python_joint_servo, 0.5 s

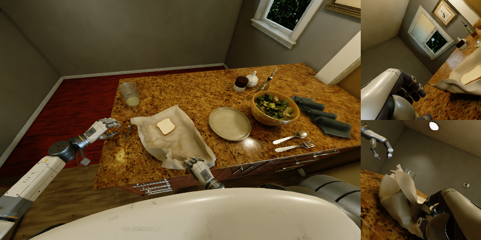R joints -49 5 -10 120 -70 17 70, 296 -77 964, 56 38 -73, 71 25 67, 0, tips 19 58 115, 21 69 124, 4 43 122, -13 56 122, -28 58 109. L joints -1 55 -17 97 -41 31 82, 523 272 1047, 50 -46 -74, -46 58 -67, 31, tips 15 -24 124, 21 -70 125, 4 -70 125, -13 -69 122, -28 -72 109. Torso joints 893. Base. Head -9 53. Camera 123 -12 1597, 59 -9 -80, -16 -99 0
right.servo_j([-0.847, 0.095, -0.174, 2.103, -1.222, 0.291, 1.217])
right.gripper.move(0.000)
right.move_thumb(0.019, 0.058, 0.115)
right.move_index(0.021, 0.069, 0.124)
right.move_middle(0.004, 0.043, 0.122)
right.move_ring(-0.013, 0.056, 0.122)
right.move_little(-0.028, 0.058, 0.109)
left.servo_j([-0.022, 0.958, -0.291, 1.688, -0.710, 0.540, 1.439])
left.gripper.move(0.031)
left.move_thumb(0.015, -0.024, 0.124)
left.move_index(0.021, -0.070, 0.125)
left.move_middle(0.004, -0.070, 0.125)
left.move_ring(-0.013, -0.069, 0.122)
left.move_little(-0.028, -0.072, 0.109)
torso.move(0.893)
base.move(0.000, 0.000, 0.000)
head.move(-0.159, 0.926)

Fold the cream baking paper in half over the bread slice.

right.gripper.move(0.032)
right.move_thumb(0.015, 0.024, 0.124)
right.move_index(0.021, 0.068, 0.125)
right.move_middle(0.004, 0.070, 0.125)
right.move_ring(-0.013, 0.070, 0.122)
right.move_little(-0.028, 0.071, 0.109)
left.move_thumb(0.015, -0.023, 0.124)
left.move_ring(-0.013, -0.070, 0.122)
head.move(-0.161, 0.926)
